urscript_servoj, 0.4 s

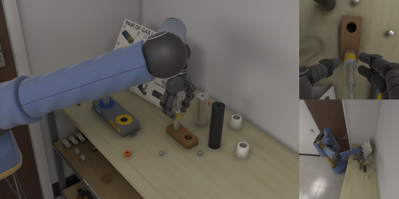R joints 124 43 -129 105 -70 19 -30, 756 -329 117, 0 1 -100, -100 5 0, 38, tips 0 -31 177, 15 29 178, -15 30 178. Torso joints 552. Base. Camera -178 -1323 1114, 51 64 -57, 78 -62 0
servoj([2.1675, 0.7581, -2.2517, 1.8409, -1.2186, 0.3385, -0.5258])
rq_move(191)
set_thumb([0.000, -0.031, 0.177])
set_index([0.015, 0.029, 0.178])
set_middle([-0.015, 0.030, 0.178])
set_torso([0.552])
set_base([0.000, 0.000, 0.0000])

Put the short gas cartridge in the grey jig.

servoj([2.1677, 0.7591, -2.2512, 1.8415, -1.2180, 0.3384, -0.5258])
rq_move(220)
set_thumb([0.000, -0.022, 0.177])
set_index([0.015, 0.019, 0.178])
set_middle([-0.015, 0.022, 0.178])
set_base([0.000, 0.000, -0.0001])
